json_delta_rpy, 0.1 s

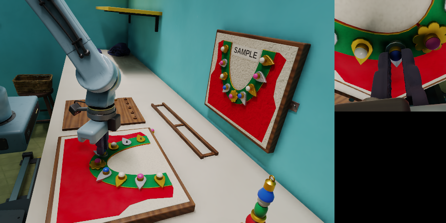R 411 -305 55, 2 0 -100, -56 -83 -1, 13. Base. Camera 370 -805 385, 36 84 -41, 93 -36 8

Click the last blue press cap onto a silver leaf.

{"arm": {"grip": 0.39}}
